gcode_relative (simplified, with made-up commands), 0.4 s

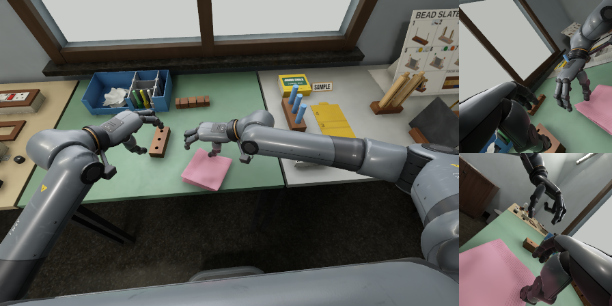R 521 51 813, 13 39 -91, 27 87 41, 61, tips 19 9 124, 27 86 125, 6 87 125, -13 40 66. L 507 182 907, 33 -23 -91, -75 52 -41, 64, tips 17 -6 123, 27 -87 125, 6 -87 125, -13 -40 67. Base. Camera 120 -6 1363, 56 -5 -82, -9 -100 0

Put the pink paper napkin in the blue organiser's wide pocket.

T1 G91 G1 X-5.7 Y-15.8 Z1.8 A-0.1 B-0.1 C10.1 S70.6
T1 M100 (thumb) -2.0 -1.9 -0.6
